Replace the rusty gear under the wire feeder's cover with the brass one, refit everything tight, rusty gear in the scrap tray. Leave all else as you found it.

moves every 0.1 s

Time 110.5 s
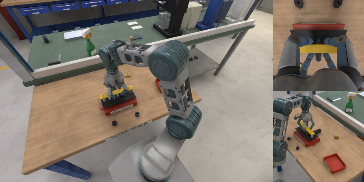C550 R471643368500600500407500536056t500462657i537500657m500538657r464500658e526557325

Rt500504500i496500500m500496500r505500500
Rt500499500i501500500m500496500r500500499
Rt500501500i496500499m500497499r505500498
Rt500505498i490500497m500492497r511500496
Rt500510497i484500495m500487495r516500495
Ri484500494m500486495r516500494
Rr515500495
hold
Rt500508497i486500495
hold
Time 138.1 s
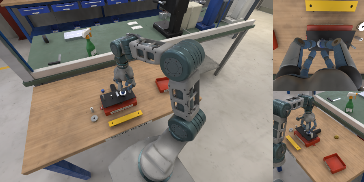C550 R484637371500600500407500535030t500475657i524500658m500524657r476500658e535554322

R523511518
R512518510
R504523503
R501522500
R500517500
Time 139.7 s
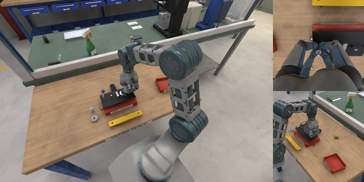C550 R491649376500600500407500536014t500484658i517500658m500517658r484500659e534556326

Rt500507496i488500493m500488493r512500493
Rt500510494i484500490m500484490r516500490
Rt500509495i485500491m500485491r515500491
Ri485500492m500486492
hold
hold
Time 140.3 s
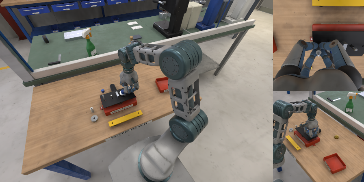C550 R491649376500600500407500536011t500485657i516500657m500515657r485500657e534556326

R500489500
R500476500
R500463500
R500457500
R504461502
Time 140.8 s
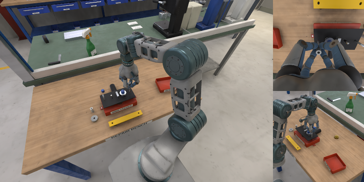C550 R491637376500600500407500536011t500485657i516500657m500515657r485500657e537554323

R510471504
R520484509
R529493514
R534499516
R534502515
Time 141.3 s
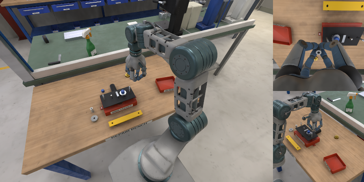C550 R502627382500600500407500536011t500485657i516500657m500515657r485500657e542553322

R525511511
R515521506e504506504
R508535504
R506545502
R503552502
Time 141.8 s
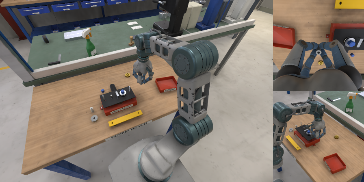C550 R511640385500600500407500536011t500485657i516500657m500515657r485500657e543555325

R502554501
R501549500
R501542500
R500530500
R500519500t500506497i489500495m500489495r511500495e498508505
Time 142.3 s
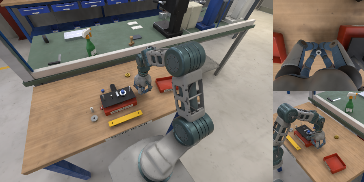C550 R511664386500600500407500536011t500485657i516500657m500515657r485500657e540560332

R500508500t500502499i496500498m500496498r504500498
Rt500499500i501500500m500501500r499500500
Rt500497500i503500500m500503500r497500500
Rt500495500i505500500m500505500r495500500
R500500499t500492500i507500500m500508500r492500500
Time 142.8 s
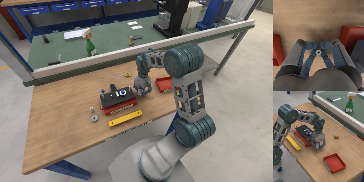C550 R511667386500600500407500536018t500482657i519500657m500518657r482500657e540562332

Rt500494500m500506500
hold
hold
Rt500500501
hold
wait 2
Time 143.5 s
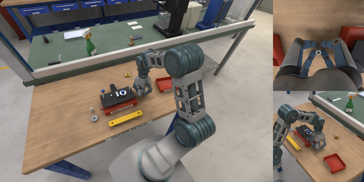C550 R511667386500600500407500536029t500476658i524500657m500524657r475500657e540562332

R500488500
R500475500
R499460500
R499452500t500497500i503500500m500503500r498500500
R496451499
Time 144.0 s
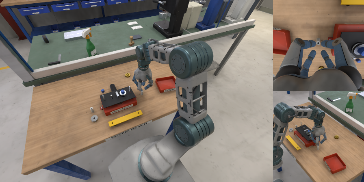C550 R511649385500600501407500536032t500474658i526500657m500525657r475500657e542557327

R494456497r498500500
R490466496i501500500
R486478494
R476489490
R466496485
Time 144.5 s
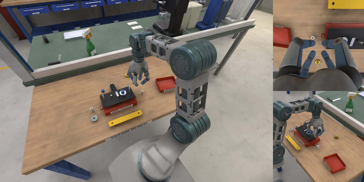C550 R502636382500600500407500536035t500473658i527500658m500527657r473500658e542554323

R457500481
R454502480
R458506482
R466509485e484505505
R479514490e488506504
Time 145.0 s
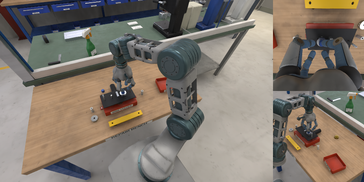C550 R482639372501600500407500536035t500473658i527500658m500527657r473500658e533555324

R489518494e492506503
R495519498
R499516500
R501509500
hold
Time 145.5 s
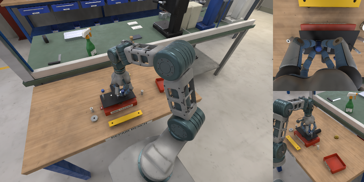C550 R480646371500600500407500536035t500473658i527500658m500527657r473500658e530557325

hold
Rt500506500i495500500m500495500r505500500
hold
Rt500506500i495500500r505500500
Rt500506500i495500500m500495500r505500500
Rt500506500i495500500m500495500r505500500
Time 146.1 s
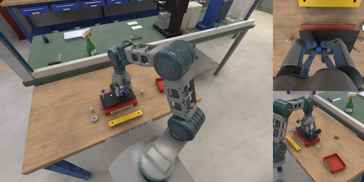C550 R480646371500600500407500536023t500480658i522500658m500522657r479500658e530556325

Rt500506499i495500500m500495500r505500500
Rt500500499i495500500m500495500r505500500
Rt500508496i491500496m500491496r509500496
Rt500520489i474500484m500474484r526500484
Rt500530481i460500469m500461470r540500469
Rt500532478i457500465m500458465r543500464
R499498500t500531479i458500466r542500465
R499497500
hold
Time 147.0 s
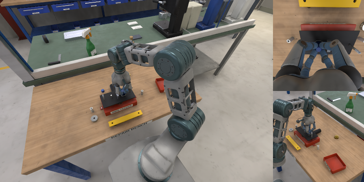C550 R480646371500600500407500536015t500484657i517500657m500517657r483500657e530556325

hold
R499491500
R499485500
R500481501
R500482504
R498484514
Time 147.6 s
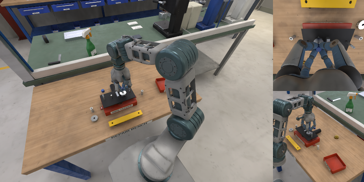C550 R480640372500600500407500536015t500484657i517500657m500517657r483500657e531555324

R496489525
R494495540
R492499549
R492501551
R493501546
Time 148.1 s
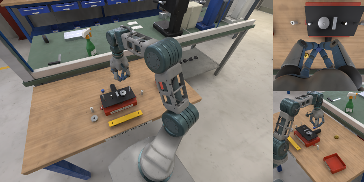C550 R476636393500600500407500536015t500484657i517500657m500517657r483500657e522561338

R495505534
R496511523
R497519515e494513512
R498528512t500530480i458500465
R499539508
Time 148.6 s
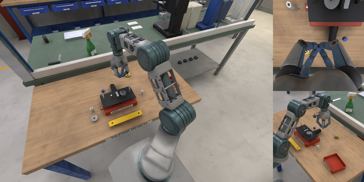C550 R474644406500600500407500536015t500484657i517500657m500517657r483500657e517568348

R499547506
R499548503
R500542501
R500530500
R500518500t500523486i466500476m500466476r534500476
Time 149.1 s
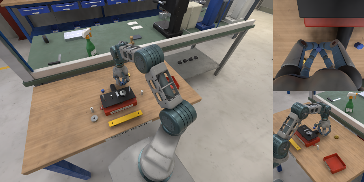C550 R474666407500600500407500536015t500484657i517500657m500517657r483500657e514575353

R500509500t500508496i487500493m500487493r513500493
Rt500499500i501500500m500501500r499500500
Rt500497500i503500500m500503500r497500500
Rt500495500i505500500m500505500r495500500
Rt500491500i509500500m500509500r491500500
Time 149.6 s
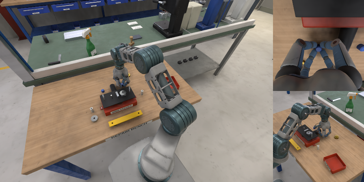C550 R474668407500600500407500536023t500479657i521500657m500522657r479500657e513575353

Rt500491500r492500500
Rt500495500i505500500m500504500r495500500
hold
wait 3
R500488500
R500474500t500494500i506500500m500506500r494500500
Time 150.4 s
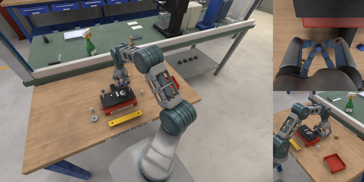C550 R474666407500600500407500536036t500473657i527500657m500527657r473500658e514575353

R500460499t500485500i515500500m500515500r485500500e506489492
R500452497m500514500r486500500e506488491
R501450495
R502454493
R502463490
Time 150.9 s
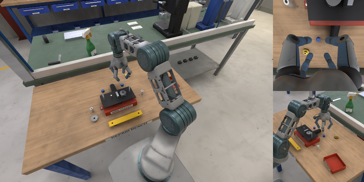C550 R475643405500600501407500536065t500458657i542500657m500542657r458500658e517567348

R502473486
R503485479
R505494472
R507498460
R508499452
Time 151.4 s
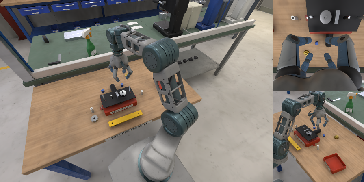C550 R476635395500600501407500536065t500458657i542500657m500542657r458500658e523560337

R509500453
R508503461
R505510471
R503517480
R502525488
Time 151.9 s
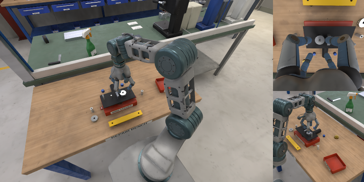C550 R480639374500600501407500536065t500458657i542500657m500542657r458500658e531555325

R501529494e498507502
R500526498
R500518500
R500509500
hold
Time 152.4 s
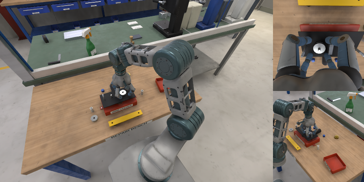C550 R481649372500600500407500536065t500458657i542500657m500542657r458500658e529557326

hold
Rt500505500i495500500m500495500r505500500
hold
Ri495500500m500495500r505500500
Rt500505500i495500500m500495500r505500500
Rt500505500i495500500m500495500r505500500
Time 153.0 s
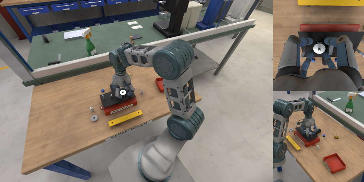C550 R481649372500600500407500536055t500463657i538500658m500537657r463500658e529557326

Ri495500500m500495500r505500500
Rt500505500i495500500m500495500r505500500
Rt500505500i494500500m500495500r505500500
Ri494500500m500495500r505500500
Rt500505500i494500500m500495500r505500500
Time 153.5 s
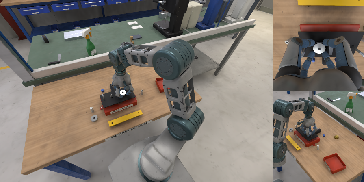C550 R481649372500600500407500536040t500471657i531500658m500530658r470500658e529557326

Rt500505500i497500500m500499500r505500500
Ri499500499r505500500
Rt500499500m500500499r502500500
Rt500505498i488500496m500489496r508500497
Rt500511495i480500492m500481492r516500492
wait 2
Ri481500492m500482493r516500493
hold
Rt500511495m500481492r517500492
Ri480500491
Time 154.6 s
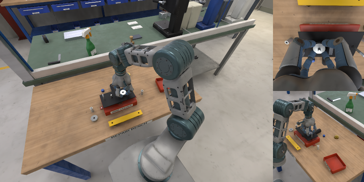C550 R481649372500600500407500536034t500475657i528500658m500528657r475500657e529557326

R500498500i479500491m500480491r518500491
R500489500t500512495
R501477500i478500491r519500491
R502468500i478500490m500479491
R503465500
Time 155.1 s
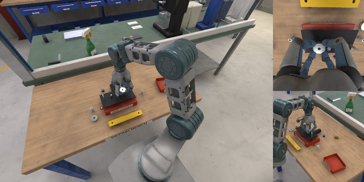C550 R481641372500600500407500536034t500475657i528500658m500528657r475500657e531555324

R508469500t500513494i477500489m501478490r520500490
R515476500t500514494i475500489m501476489r522500489
R525485500
R534493500m501476489
R544498500
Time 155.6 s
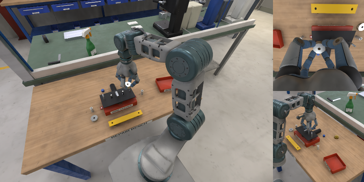C550 R491630372500600500407500536034t500475657i528500658m500528657r475500657e539552319

R550500500
R547500500
R538501501
R527509501
R519518500
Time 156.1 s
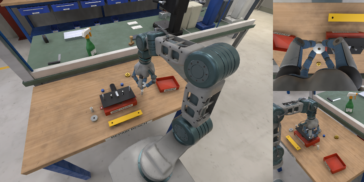C550 R513632372500600500407499536034t500475657i528500658m500528657r475500657e549551312

R513528500
R510537500
R507545500
R505550500
R502548500e493511518
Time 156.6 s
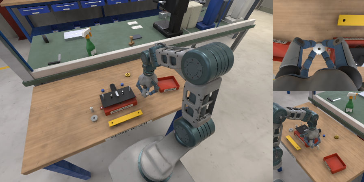C550 R518653372500600500407500536034t500475657i528500658m500528657r475500657e548553317

R501541500e493512516
R501529499
R499518500t500510495i481500491m501482492r517500492
R499508500t500504499i493500498m500494498r506500498
Rt500499500i501500500m500501500r499500500
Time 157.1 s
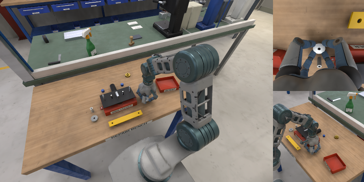C550 R518668372500600500407500536034t500475657i528500658m500528657r475500657e545557323

Rt500497500i503500500m500503500r497500500
Rt500495500i505500500m500505500r495500500
Rt500489500i510500499m500510500r488500500
Ri508500499m500508500r490500500
Rt500494500i504500499m500504500
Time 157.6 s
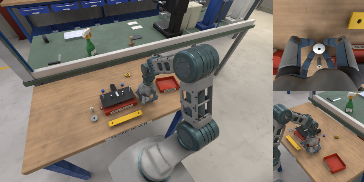C550 R518668372500600500407500536050t500466657i536500658m500535658r467500658e545557323

hold
hold
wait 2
R500489500
R500476500
R499461500
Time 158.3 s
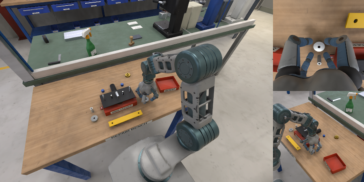C550 R518663372500600500407500536056t500463657i538500657m500538658r462500657e546556320

R498453500
R496452500
R494457499t500504500i495500500m500495500r505500500
R490464499i491500500
R488470499t500504500i496500500m500495500r505500500
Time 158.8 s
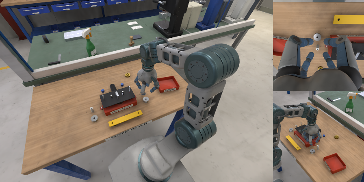C550 R515640372500600501407500536050t500465657i534500657m500534658r465500657e550551312

R485478499t500504500i496500500m500495500r505500500
R482486499t500504500i497500500m500495500r505500500
R474493498t500504500
R466498497t500505498i491500497m500490497r509500497
R457501496t500502500i499500500m500499500r501500500
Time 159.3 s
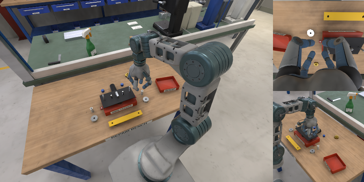C550 R503633371500600500407500536037t500471657i528500657m500528657r472500657e545551315

R451504496t500506498i490500496m500489496r511500496
R451505496t500498501i503500501m500503501r498500501
R456507495t500498501m500504501r497500501
R463509496e479508512
R469511497t500499501e481508511
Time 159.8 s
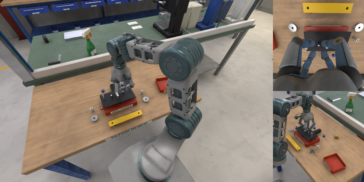C550 R480636368501600500407500536036t500472657i528500656m500527657r473500657e532554322

R477514498i501500501e483506508
R482516499e486505507
R490519499e490506504
R496521499
R500520499
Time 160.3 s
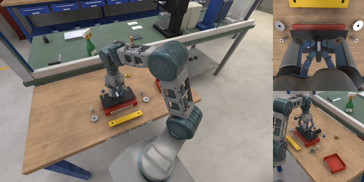C550 R472645368501600500407501536038t500471658i529500657m500528657r472500657e526557326

R499516500
R500509501
R501503500
hold
Rt500505500i495500500m500495500r504500500
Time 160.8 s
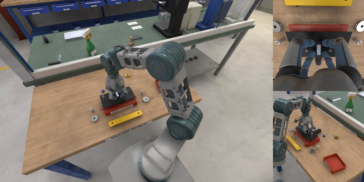C550 R471650368500600500407500536038t500471658i529500657m500528657r472500657e524558327

hold
Rt500506500i495500500r504500500
Rt500506500i495500500m500495500r504500500
Rt500506500i495500500m500495500r504500500
Rt500506500i495500500m500495500r504500500
